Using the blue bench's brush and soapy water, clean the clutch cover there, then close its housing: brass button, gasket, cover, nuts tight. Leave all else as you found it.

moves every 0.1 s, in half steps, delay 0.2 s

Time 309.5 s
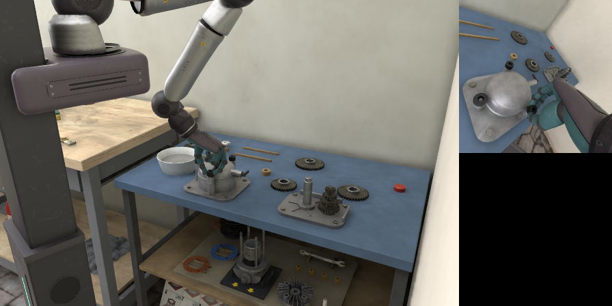C522 R488617509499600501600501499014t515532624i524559625m507561625r490542556l478542551e509493495

R502500497498634499500
R504498498498634499500e523550448
R504498498500632500500
R504500498500632500500
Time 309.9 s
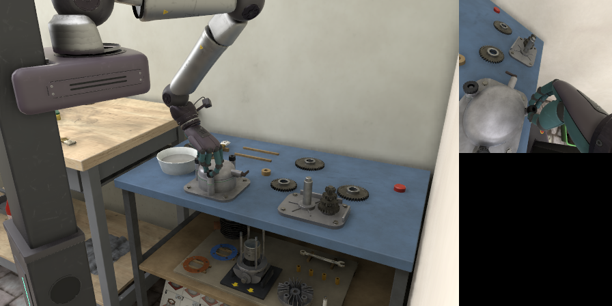C522 R488617509500600501570501429013t515532624i525559625m506561625r490543556l478542551e512500490

R504500498500632500500
R504500498500634500500
R502498497500634500500e521540405
R503498495500634500500
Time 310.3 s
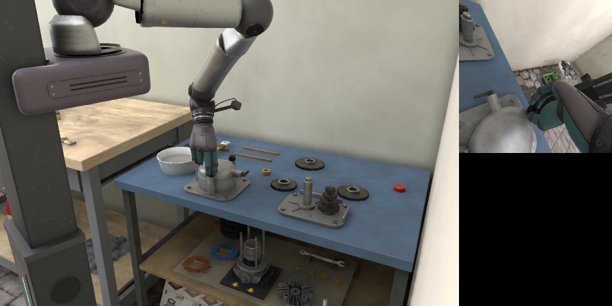C522 R488617509500600501500501400013t514532624i525559625m506561625r490543556l478542551e516507480

R503500495499632502500t505526490i497487496
R503500495499632502500
R502500497500632500500
R502500497500632500500
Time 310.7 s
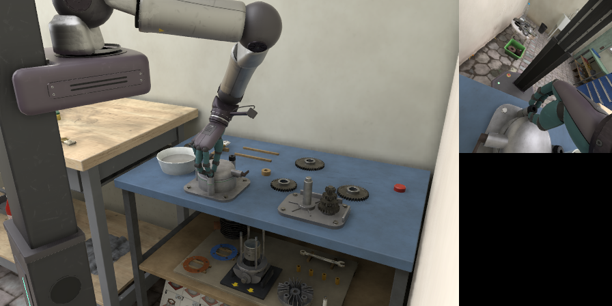C522 R488617509500600501429500430013t514532624i525559625m506562625r490543556l478542551e519513463

R502500497500616500500t506524491
R502500497500596500500t506523492i496488495e486514396
R502500497500562500500t506522492m499489496
Rt505521492m499490496
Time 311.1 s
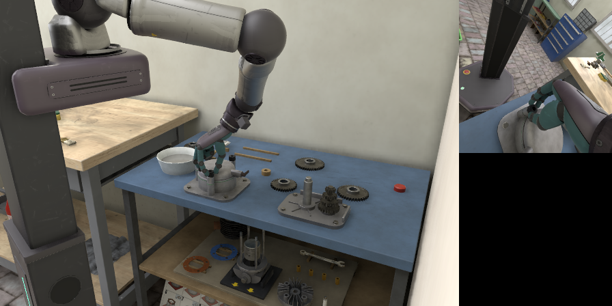C522 R488617509500600501400500496013t514533624i525560626m506562625r490543556l478542551e519516443

hold
Rt503522492i498485494m500489495
Rt503523491i498483494m500488495
hold
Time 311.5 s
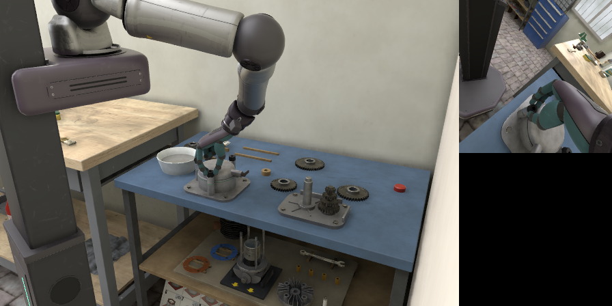C522 R489617509499600501401499516014t516534624i523562626m505562625r490543556l478542551e517518434

Rt502515495i498490497m500492497
R501500496499494497500t500502499i499499499m500499499
R501500496499486497500t500498500i499502500m500502500
R501500498499474497500t500496500i499504500m500504500
R501500498498458499500t500493500i499506500m500506500r500499501l500499501
R501500498500434500500t499494500i500505499m500506499r500499504
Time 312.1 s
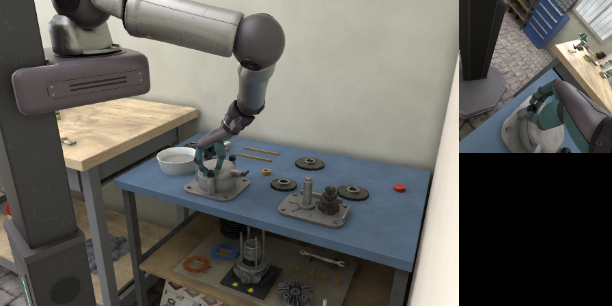C522 R489617509500600501401499514016t516532624i524563626m505564626r490543556l478542551e517518435

R498500499500408500500m501504499l501498505
R497498501501388498500i501500500m501499500r500499507l501499503
R497496501499376497500l501499506
R497496501499370497500i500499500r500499505
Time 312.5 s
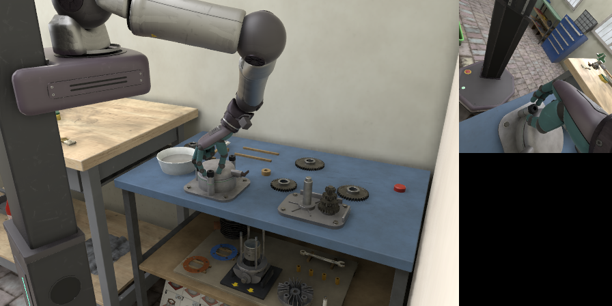C522 R489617509500600501402500480029t516526624i523569625m506570625r490541559l478541552e519517445

R497496501498368499500r500500502l500499504e489472616
R497496501498368499500r500500502l500500502
R498498499498370499500l500500501
R498498499499370497500e480468583
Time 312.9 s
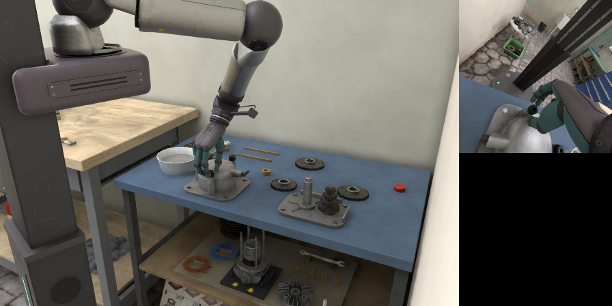C522 R489617509500600501443501418028t515526624i524568625m506568625r490540565l479539558e519512465

R498498499499368497500
R497498501499368497500
R497498501498368499500
R498498499500370500500e479454553
